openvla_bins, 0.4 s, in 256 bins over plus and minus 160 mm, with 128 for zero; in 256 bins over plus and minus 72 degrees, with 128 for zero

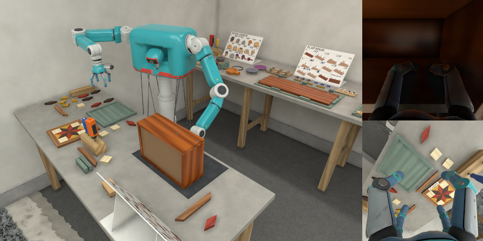R -516 -246 1675, 2 84 54, -76 36 -54, 97, tips 0 -55 123, 55 0 123, 0 55 123, -55 0 123. L -59 146 1378, -73 36 -59, 49 87 -7, 25, tips 0 20 123, 20 0 123, 0 -18 122, -18 0 122. Base. Camera 967, -2 -85 -52

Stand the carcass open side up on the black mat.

128 128 128 128 128 128 195 128 128 128 128 128 128 128 128 128 128 128 128 128 128 128 128 128 128 14 128 113 114 109 128 104 128 147 107 147 128 106 128 128 128
